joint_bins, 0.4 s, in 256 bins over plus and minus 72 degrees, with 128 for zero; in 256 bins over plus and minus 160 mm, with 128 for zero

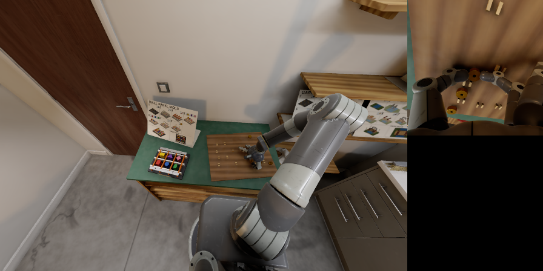R joints 37 55 20 115 -57 20 -4, 504 -143 873, 4 2 -100, 91 42 5, 20, tips 0 -25 156, 30 126 156, 0 19 159, -30 125 157. Torso joints 930. Base. Camera 14 164 1792, 60 6 -79, 9 -100 0

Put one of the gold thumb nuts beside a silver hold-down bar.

131 124 132 130 130 132 124 10 128 128 128 128 128 128 128 128 128 128 128 128 128 128 128 128
